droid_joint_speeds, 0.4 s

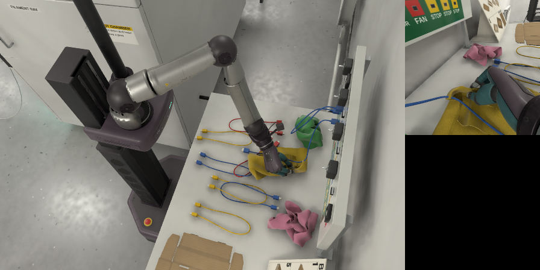R joints -33 79 -16 90 76 -37 50, 630 51 24, 70 10 -71, 14 -99 0, 0, tips 14 38 125, 16 53 126, 7 44 66, -10 40 59, -21 40 53. Torso joints 807. Base. Camera 635 -531 1276, -27 45 -85, 94 30 -14

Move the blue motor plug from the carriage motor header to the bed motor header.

[0.01, -0.01, 0.00, 0.01, -0.01, 0.01, 0.00, 0.99, 0.000, 0.000, 0.000, 0.000, 0.000, 0.000, 0.000, 0.003, -0.006, -0.002, 0.003, -0.003, 0.000, 0.001, -0.003, 0.000, 0.000, 0.000, 0.000]
